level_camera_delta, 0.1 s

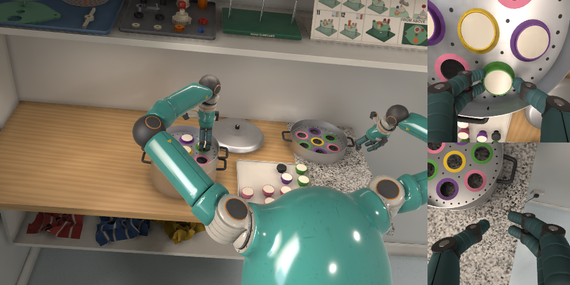R 675 986 1323, -9 91 40, 97 -2 26, 26, tips 0 -22 146, 12 21 147, -12 21 147. L 58 959 1235, 0 100 0, -8 0 100, 37, tips 0 28 145, 12 -26 146, -12 -27 147. Base. Camera 1097, 6 61 79, 100 -10 0

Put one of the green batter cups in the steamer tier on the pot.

R500500500t500500500i500500500m500500500 L500502499500500500485t500495499i500505499m500504499 B500500500
